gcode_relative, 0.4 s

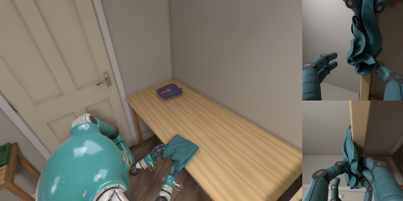R 439 -47 760, 85 53 7, 8 1 -100, 2, tips 0 -13 143, 12 6 144, -12 6 145. L 432 64 777, 94 -16 30, 31 1 -95, 74, tips 0 48 146, 12 -42 146, -12 -43 147. Base. Camera 113 -489 1654, 36 72 -59, 85 -52 -12

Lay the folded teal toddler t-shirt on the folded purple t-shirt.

T1 G91 G1 X0.0 Y0.0 Z0.0 A0.0 B0.0 C0.0 S0.0
T2 G91 G1 X-7.2 Y0.2 Z15.6 A0.1 B3.0 C0.0 S71.6
T2 M100 (thumb) 0.0 -2.3 0.0
T2 M100 (index) 0.0 -0.5 0.0
T2 M100 (middle) 0.0 -1.4 0.0
